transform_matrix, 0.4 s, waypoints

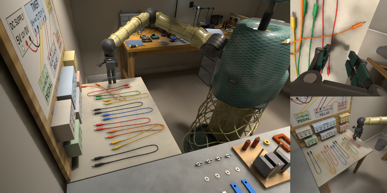R 639 -620 60, 1 -1 -100, -48 -88 0, 55. Base. Camera 1171 255 676, -56 -57 -61, -73 69 3
matrix: 0.880 -0.476 0.006 0.639 -0.476 -0.880 -0.007 -0.620 0.008 0.003 -1.000 0.060; gripper: 0.055
base: 0.000 0.000 0.000

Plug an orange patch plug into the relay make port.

matrix: 0.612 -0.791 0.002 0.670 -0.791 -0.612 -0.005 -0.640 0.005 0.002 -1.000 0.059; gripper: 0.022
